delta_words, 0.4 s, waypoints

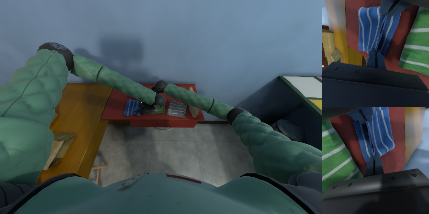R -146 641 564, -72 69 0, -69 -72 8, 3. L -161 642 467, -70 69 17, 69 72 -8, 3. Base. Head 0 52. Camera 1433, 0 79 61, 100 0 0

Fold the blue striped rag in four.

R right 1 down 4 tipaway 0 close 3 L right 1 down 4 tipaway 0 close 3 B500500500 E501500
